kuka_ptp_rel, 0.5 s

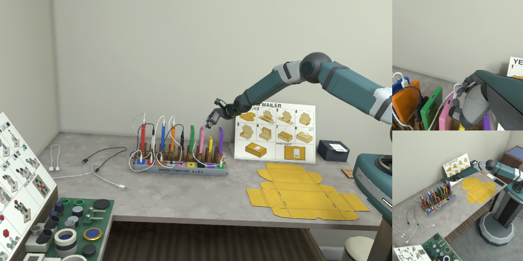R joints 57 66 65 -2 48, 518 -644 185, 57 -6 -82, -6 -100 3, 1, tips 18 36 107, 19 59 108, 7 45 62. Torso joints 767. Base. Camera 695 742 707, -9 -93 -37, -99 6 10

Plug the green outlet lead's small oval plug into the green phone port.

PTP_REL {A1 -0.11, A2 3.16, A3 -2.08, A4 -1.01, A5 -0.85}
GRIP(0.0)
